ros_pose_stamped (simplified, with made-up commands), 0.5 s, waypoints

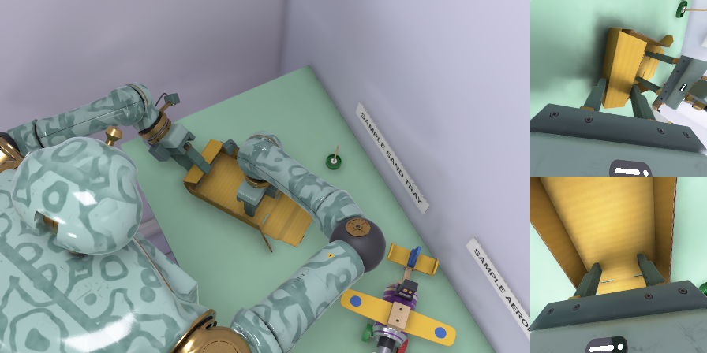R 417 -19 14, 0 -1 -100, 99 17 0, 64. L 374 118 52, 15 -69 -71, 14 -70 70, 44. Base. Camera -59 -370 1383, 35 25 -90, 64 -77 3
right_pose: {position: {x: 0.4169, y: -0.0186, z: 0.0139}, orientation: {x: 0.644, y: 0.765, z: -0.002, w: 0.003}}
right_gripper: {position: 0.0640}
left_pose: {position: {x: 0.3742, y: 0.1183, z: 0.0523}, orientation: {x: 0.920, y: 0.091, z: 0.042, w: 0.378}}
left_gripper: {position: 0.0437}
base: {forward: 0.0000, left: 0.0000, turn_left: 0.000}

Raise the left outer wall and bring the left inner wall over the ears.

right_pose: {position: {x: 0.4161, y: -0.0186, z: 0.0026}, orientation: {x: 0.643, y: 0.766, z: 0.001, w: 0.002}}
right_gripper: {position: 0.0642}
left_pose: {position: {x: 0.3774, y: 0.1084, z: 0.0523}, orientation: {x: 0.924, y: 0.092, z: 0.041, w: 0.370}}
left_gripper: {position: 0.0362}
base: {forward: -0.0001, left: 0.0005, turn_left: 0.001}
